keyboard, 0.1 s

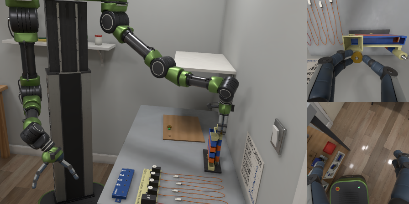R -380 747 1024, 21 87 -45, -90 0 -43, 126, tips 0 -88 137, 12 87 139, -12 87 139. L 359 555 1227, -2 100 -8, 24 9 97, 20, tips 0 19 145, 12 -19 146, -12 -18 146. Base. Camera 1556, 2 33 94, 100 -5 0

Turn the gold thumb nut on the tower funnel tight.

L> d1 e10 x18 thumb 0 -1 0 index 0 1 -1
